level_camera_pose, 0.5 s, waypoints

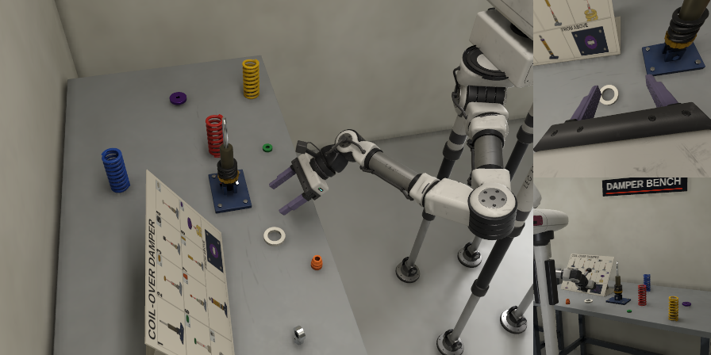R 32 1060 920, -77 60 -21, -27 -1 96, 79. Base. Camera 1937, 0 73 68, 100 0 0
R508765480423560479473499596079 B500500500

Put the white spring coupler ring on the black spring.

R512774468428563471462500593079
